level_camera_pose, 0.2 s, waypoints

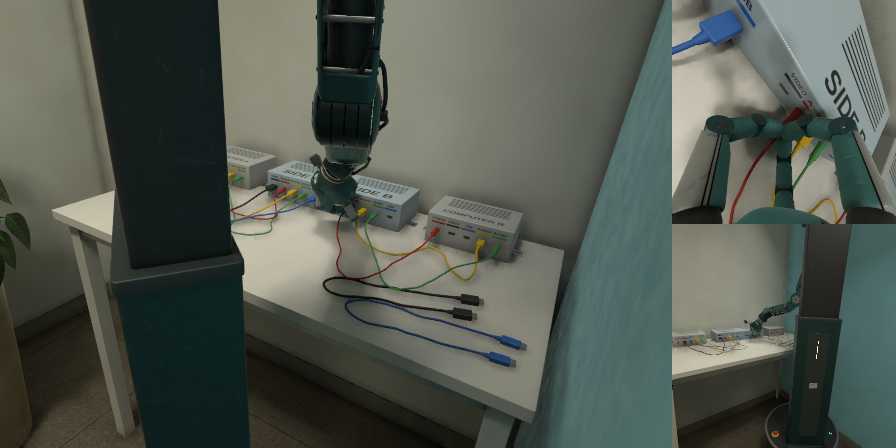R 50 419 966, 32 77 55, 95 -28 -16, 1, tips 0 -10 137, 5 3 134, -9 5 136. Base. Camera 454, 2 43 90, 100 -5 0
R513605492532577555595472484001t500500500i500500500m500500500 B500500500

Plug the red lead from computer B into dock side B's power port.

R512604491532577555595472484004t500516487i484491485m520489481
